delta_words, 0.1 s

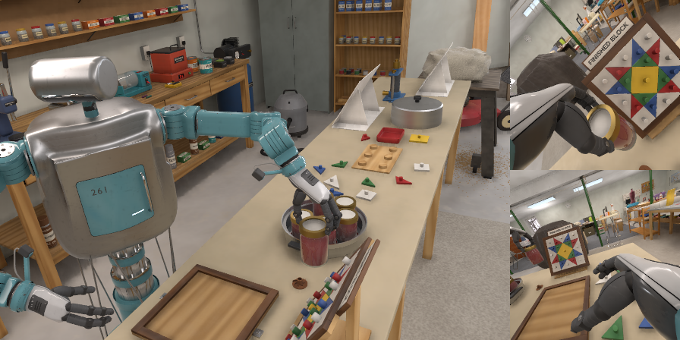R -407 640 692, 66 52 54, 63 1 -78, 92, tips 15 -7 124, 24 100 125, 6 100 125. L 99 564 832, 0 100 0, -83 0 56, 66, tips 14 -5 124, 24 -86 126, 6 -86 125. Base. Camera 818, -4 44 90, 100 8 0

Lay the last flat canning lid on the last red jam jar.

R right 22 up 2 away 13 tipaway 5 ccw 5 tipright 6 close 1t500500500i500500500m500500500 L left 27 near 1 ccw 4 close 15t504464494i498518498m500517497 B500500500
